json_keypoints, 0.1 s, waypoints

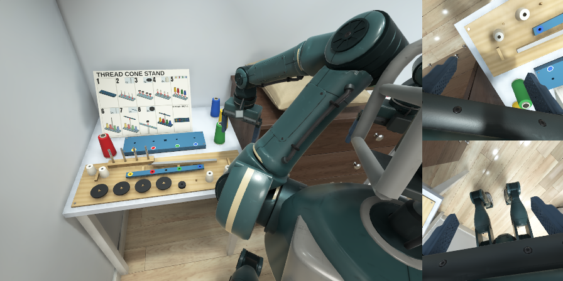R 352 -21 1063, 0 0 -100, 0 -100 0, 110. L 321 343 963, 0 0 -100, 0 100 0, 102. Base. Camera -216 168 1417, 66 35 -66, 50 -87 4
{"right": {"points": [352.0, -21.6, 1183.3, 352.0, 43.6, 1063.4, 351.9, -86.4, 1063.2]}, "left": {"points": [320.9, 342.5, 1083.4, 321.0, 403.7, 963.5, 320.9, 281.5, 963.4]}, "base": [0.0, 0.0, 0.000]}

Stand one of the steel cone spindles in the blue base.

{"right": {"points": [351.9, -21.0, 1183.4, 351.9, 44.1, 1063.4, 351.8, -85.9, 1063.3]}, "left": {"points": [311.0, 361.6, 1080.2, 311.1, 407.5, 960.2, 311.1, 315.8, 960.1]}, "base": [0.3, -0.1, 0.000]}
